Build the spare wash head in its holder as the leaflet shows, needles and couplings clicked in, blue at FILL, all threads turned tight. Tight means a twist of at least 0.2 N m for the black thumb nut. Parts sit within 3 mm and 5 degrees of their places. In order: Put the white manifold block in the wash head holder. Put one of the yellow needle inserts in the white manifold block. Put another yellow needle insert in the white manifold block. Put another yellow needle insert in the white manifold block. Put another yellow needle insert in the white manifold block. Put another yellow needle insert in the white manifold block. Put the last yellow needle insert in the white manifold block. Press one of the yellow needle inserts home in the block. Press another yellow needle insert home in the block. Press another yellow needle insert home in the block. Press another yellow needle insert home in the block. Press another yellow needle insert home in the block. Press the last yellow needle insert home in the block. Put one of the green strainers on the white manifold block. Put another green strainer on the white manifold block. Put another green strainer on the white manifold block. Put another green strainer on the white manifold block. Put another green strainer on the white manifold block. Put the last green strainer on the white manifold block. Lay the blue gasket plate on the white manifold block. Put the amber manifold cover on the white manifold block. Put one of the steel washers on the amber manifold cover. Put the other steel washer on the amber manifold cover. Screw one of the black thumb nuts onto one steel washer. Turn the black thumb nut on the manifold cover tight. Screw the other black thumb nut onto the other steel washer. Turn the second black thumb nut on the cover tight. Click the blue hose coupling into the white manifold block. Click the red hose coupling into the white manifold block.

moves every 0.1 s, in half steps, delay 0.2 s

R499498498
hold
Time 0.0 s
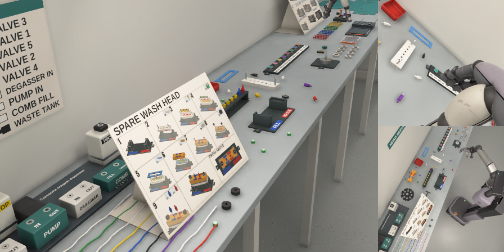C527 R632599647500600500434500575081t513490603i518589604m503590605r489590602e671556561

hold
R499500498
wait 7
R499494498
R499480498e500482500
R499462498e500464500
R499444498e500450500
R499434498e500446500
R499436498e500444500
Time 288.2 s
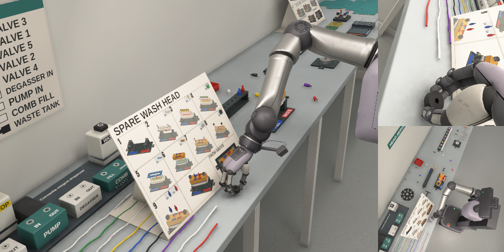C527 R523673492500600500411500454018t513525604i520556605m505556605r491535548e575589558

R555436547500546500500
R563446555500550500500
R568454557500552500500
R568462559502552499500e538470537
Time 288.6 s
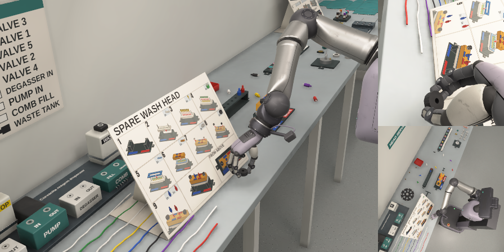C527 R531661499500600500403500477018t513525604i520556605m505555605r491536547e582580564

R568468559502550499500e537474533
R562478553502546499500
R551490542500538500500
R535498529500526500500
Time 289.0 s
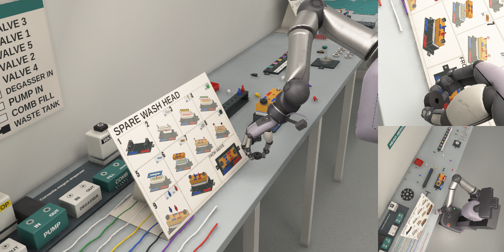C527 R542656509500600500400500506018t513525604i520556605m505555605r491536547e588575570

hold
hold
R503500501
hold
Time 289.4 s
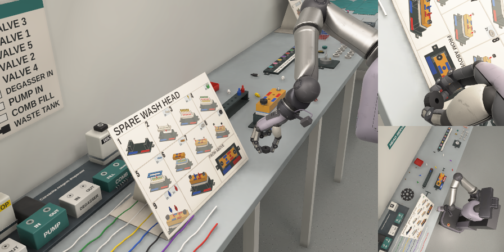C527 R546656513499600500401500517018t513525604i520556605m505555605r491536547e590574572

hold
B500499500
B500491500
B500477500
B499462501
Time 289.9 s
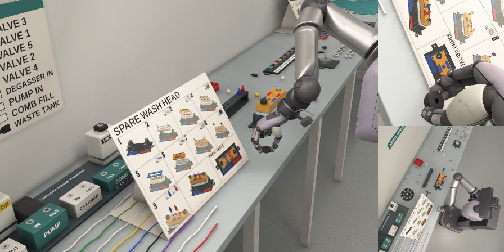C527 R546656513500600500401500517018t513525604i520556605m505555605r491536547e590574572

B499451501
B499446500
B499447500
B499453501
